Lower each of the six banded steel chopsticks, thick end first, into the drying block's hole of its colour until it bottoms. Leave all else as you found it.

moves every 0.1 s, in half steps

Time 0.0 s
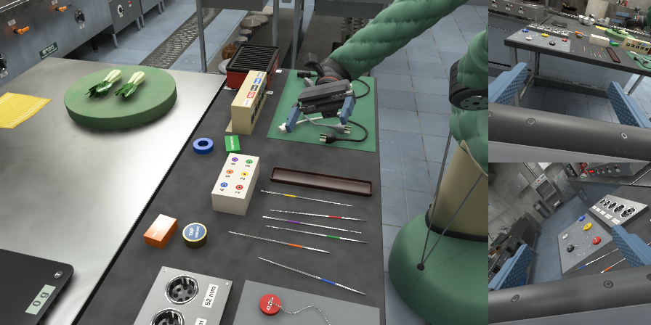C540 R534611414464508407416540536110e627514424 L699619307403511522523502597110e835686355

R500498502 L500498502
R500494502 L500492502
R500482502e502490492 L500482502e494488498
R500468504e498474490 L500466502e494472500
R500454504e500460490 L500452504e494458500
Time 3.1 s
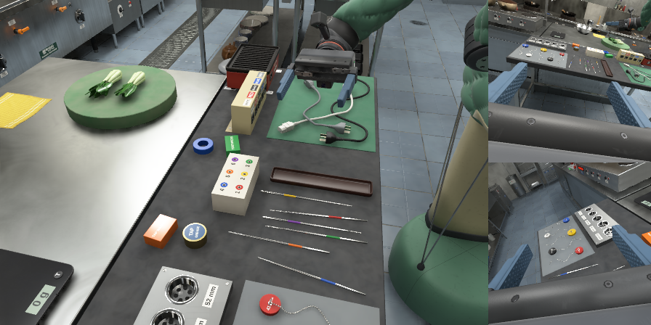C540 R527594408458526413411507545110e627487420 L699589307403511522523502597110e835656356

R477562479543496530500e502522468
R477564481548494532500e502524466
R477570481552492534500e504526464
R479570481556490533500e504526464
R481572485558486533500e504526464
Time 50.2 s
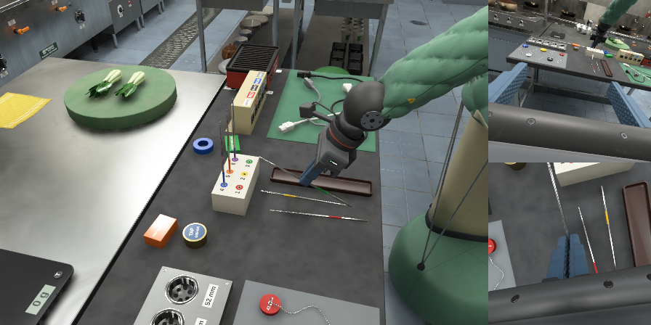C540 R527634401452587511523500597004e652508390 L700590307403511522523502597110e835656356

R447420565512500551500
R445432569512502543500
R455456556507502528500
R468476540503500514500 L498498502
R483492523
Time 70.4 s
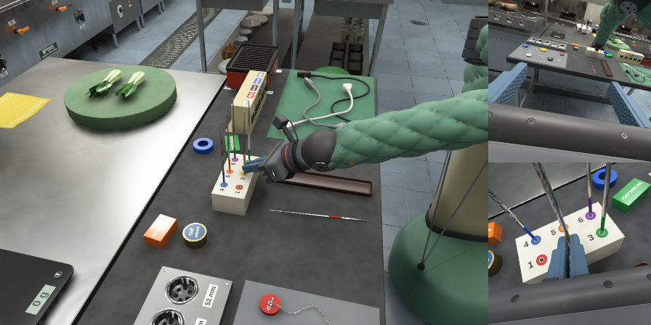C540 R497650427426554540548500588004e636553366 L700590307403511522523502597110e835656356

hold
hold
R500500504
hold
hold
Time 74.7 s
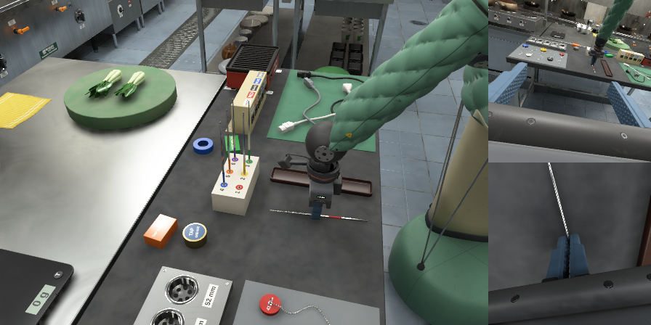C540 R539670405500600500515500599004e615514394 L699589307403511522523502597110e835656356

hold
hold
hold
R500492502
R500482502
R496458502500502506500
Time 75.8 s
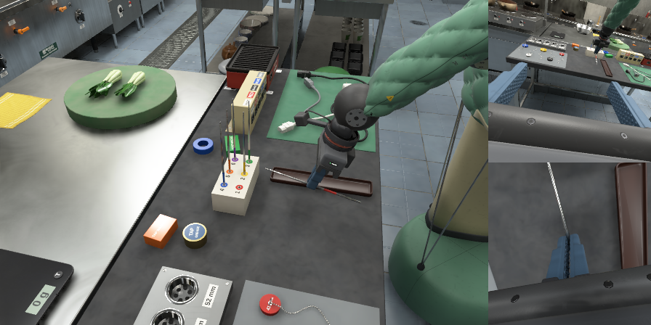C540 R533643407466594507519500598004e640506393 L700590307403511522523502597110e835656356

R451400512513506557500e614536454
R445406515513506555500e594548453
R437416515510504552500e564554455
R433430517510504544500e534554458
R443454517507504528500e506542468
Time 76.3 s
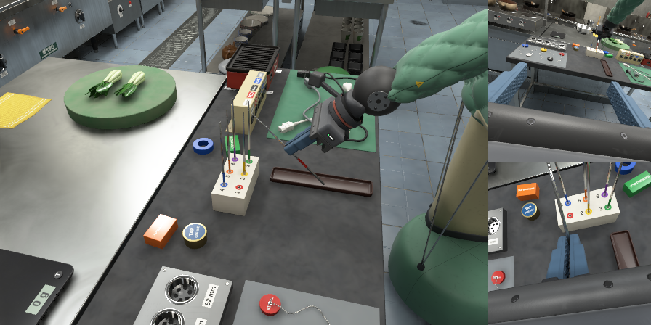C540 R518621410430570517524500597004e659511387 L700590307403511522523502597110e835656356

R457476512503502514500e493532474
R476490509e495528476
hold
hold
R500500504
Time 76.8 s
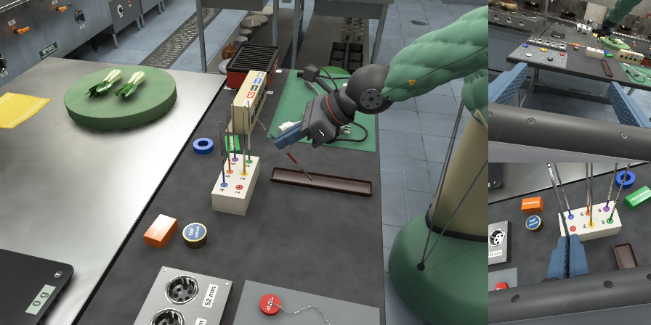C540 R515619411428567518524500597004e657511387 L700590307403511522522502597110e835656356

hold
hold
R496502506
R494502506
hold
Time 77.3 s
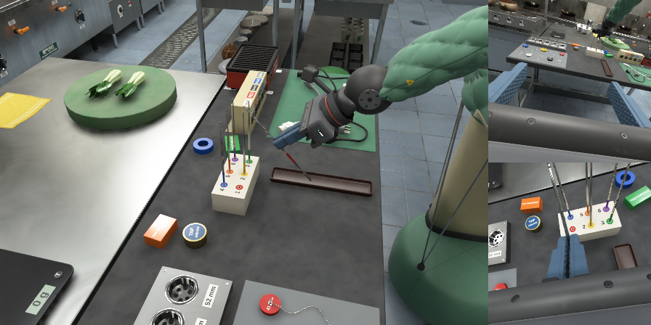C540 R514620411428567518524500597004e656511387 L699590307403511522523502597110e835656356

R498500504
hold
hold
R486496507502500508500
R473494511505500520500
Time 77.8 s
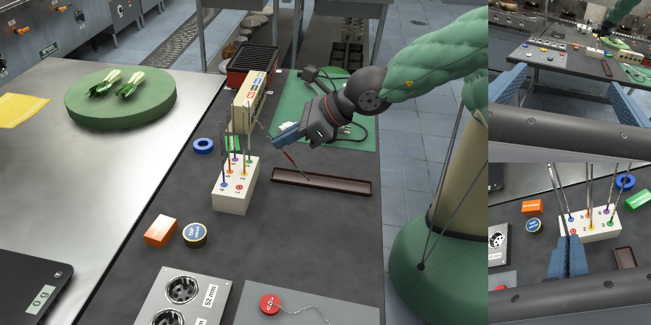C540 R513619411425564519524500597004e655510387 L700590307403511522523502597110e835656356

R461494514510500540500e467518490
R457494516513500553500e480560455
R457494512515498559500e496610418
R456494508515498561500e495642404
R454494510515500565500e487668400
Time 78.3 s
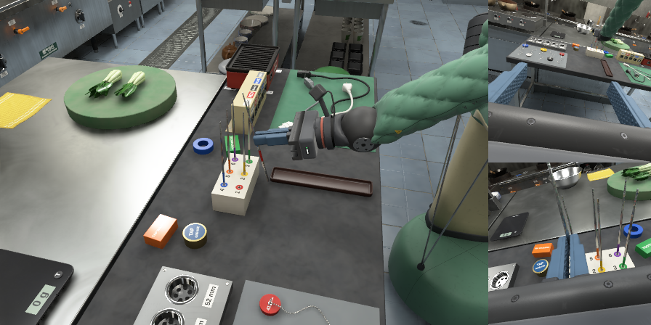C540 R502618414405519523524500597004e648523379 L700590307403511522523502597110e835656356

R455500512513500553500e476650421
R453508514507500530500
R461510516
R479508511
hold
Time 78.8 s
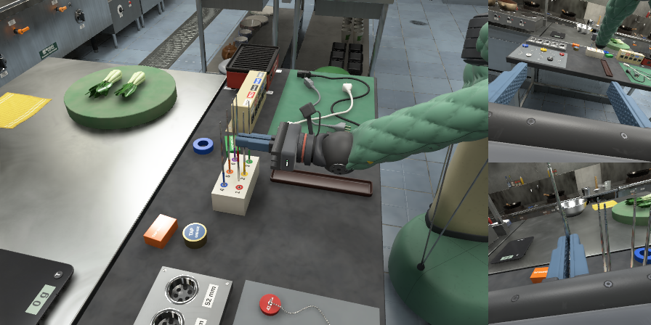C540 R493620416403500524524500597004e641543369 L699589308403511522522502597110e835656356

hold
R500500502
hold
hold
R498500504
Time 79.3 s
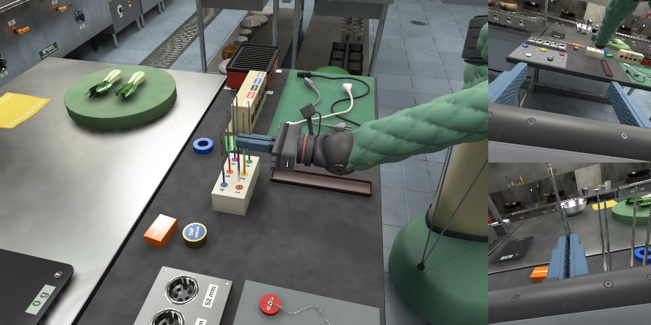C540 R493620416403500524524500597004e640544369 L699590307403511522523502597110e835656356

R498504504
R498510502
R498512502
R500512502
R500510504e498516494
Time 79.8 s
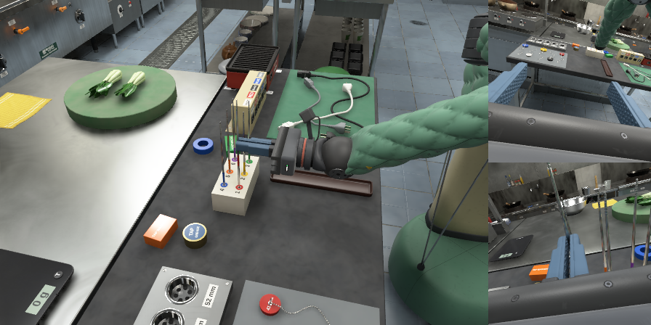C540 R493623415403500524524500597004e640546368 L699590307403511522523502597110e835656356

R498508504
R498506504
R498506502
R500506502
R500508502
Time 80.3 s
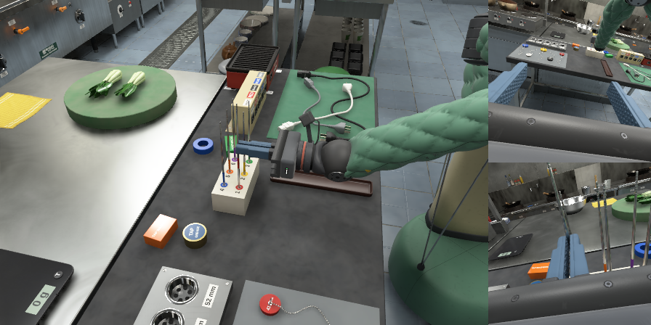C540 R493625416403500524524500597004e639547368 L699590307403511522523502597110e835656356

R500510504
R498510504
R498510504
R498510502
R498510502
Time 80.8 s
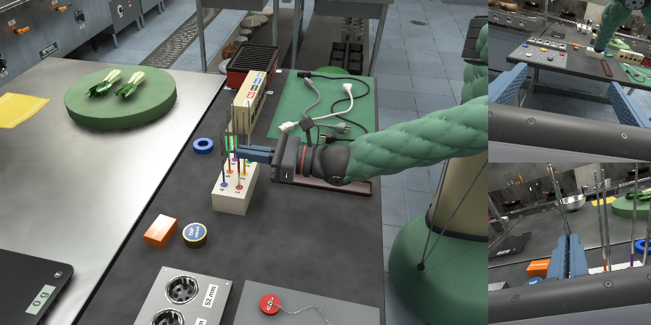C540 R493628416403500524524500597004e638550367 L699590307403511522523502597110e835656356

R498510502e494516496
R498510504e494516496
R498510504
R498510502
R500510502
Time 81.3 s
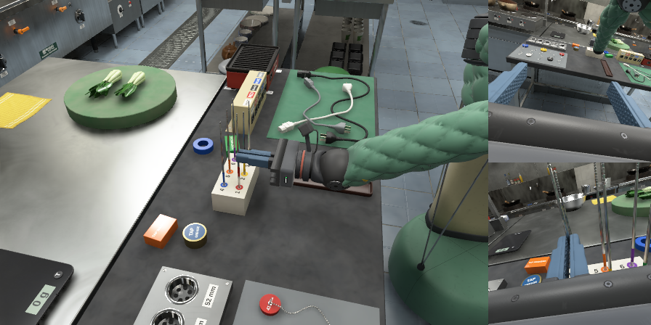C540 R493631416403500524524500597004e637552366 L699590307403511522523502597110e835656356

R500510504
R498510504
R498510504
R498510502
R500510502
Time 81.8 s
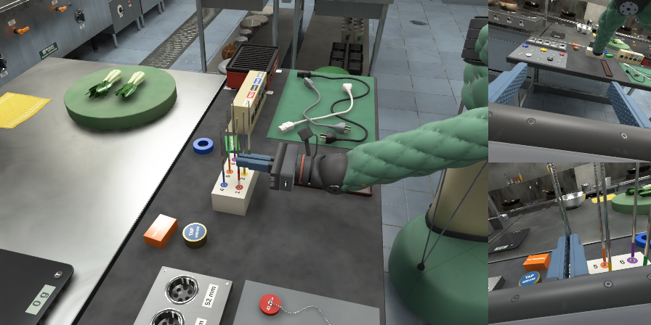C540 R493634415403500524524500597004e636554365 L699590307403511522523502597110e835656356

R500512504
R498512504e494516496
R498510504
R498506504
R500506504
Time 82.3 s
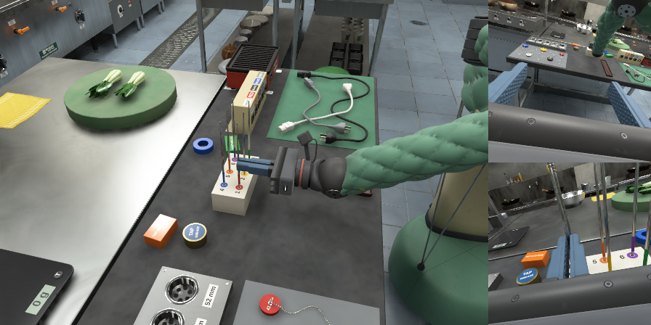C540 R493637416403500524524500597004e635556365 L699590307403511522523502597110e835656356

R500506502
R498506502
R498506504
R498510504
R498500502500500500500
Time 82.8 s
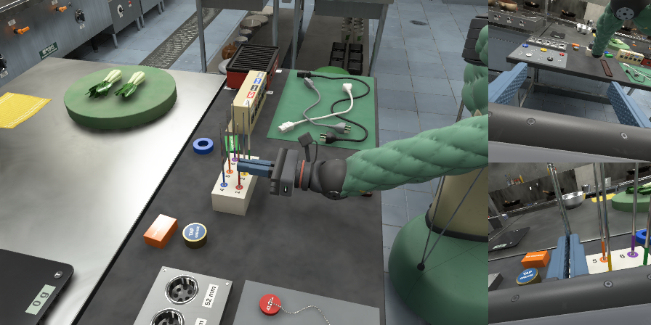C540 R493637416403499524524500597004e635558365 L700590307403511522523502597110e835656356

R498500502500500498500
hold
hold
hold
hold
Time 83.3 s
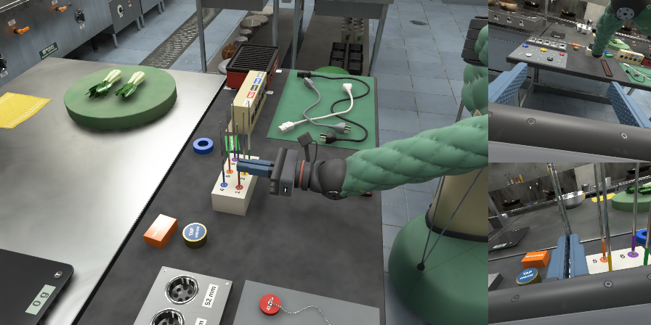C540 R493637415403499524524500597004e635558365 L699590307403511522523502597110e835656356

R498500504500500498512
hold
hold
hold
hold
R506498502
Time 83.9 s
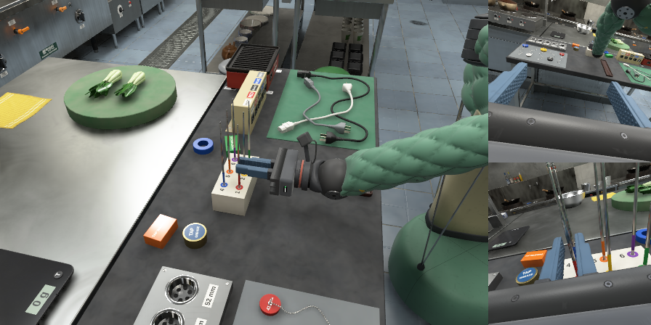C540 R493638416403500524524500597016e635557365 L699590307403511522523502597110e835656356

R514496499500500500540
R540490492498500490540e540470502
R569480485493500474540e565416519
R585464480488500455540e596384533
R585456482485500435540e606378547
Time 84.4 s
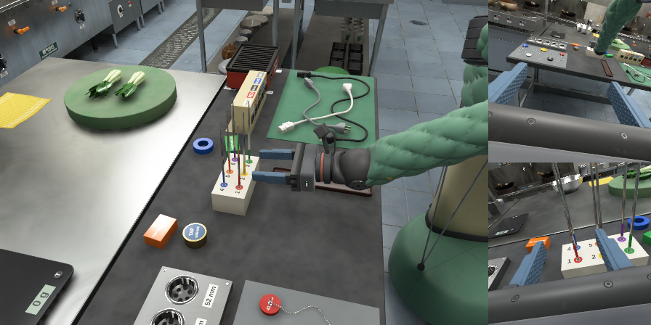C540 R506634412404518523523500597078e648541369 L699590307403511522523502597110e835656356

R575450486483500429532e589376560
R566446489483502429500e558374575
R550450494485502441500e533398570
R536456492490500458500e530440547
R524466497495500478500e531482517
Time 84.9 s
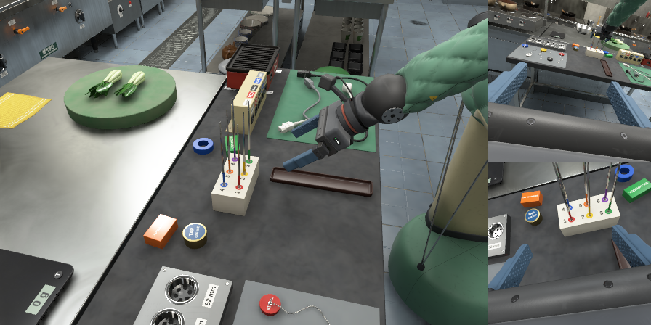C540 R522621409427567517524500597110e661508389 L699589308403511522523502597110e835656356

R512482497e520506497
R502494500500500496500e509514488
R496500504500500498500
hold
hold
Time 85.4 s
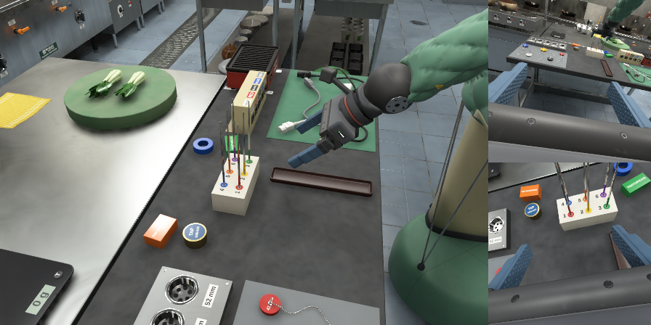C540 R523619408430570517524500597110e663506391 L699590307403511522523502597110e835656356

hold
R500498502
hold
hold
hold
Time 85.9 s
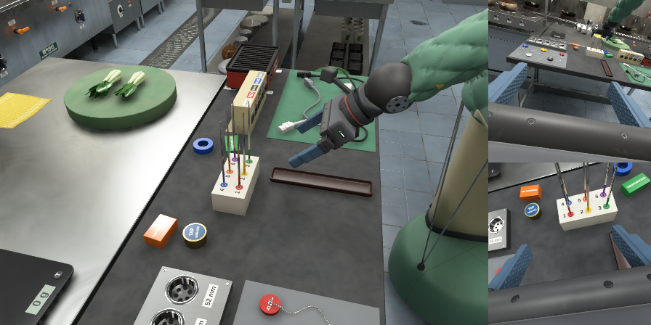C540 R524619408430569517524500597110e663506391 L700590307403511522523502597110e835656356

hold
hold
hold
hold
hold
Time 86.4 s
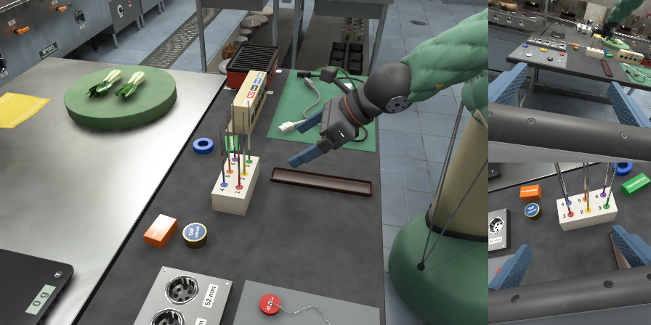C540 R524619408430569517524500597110e663506391 L700590307403511522523502597110e835656356

hold
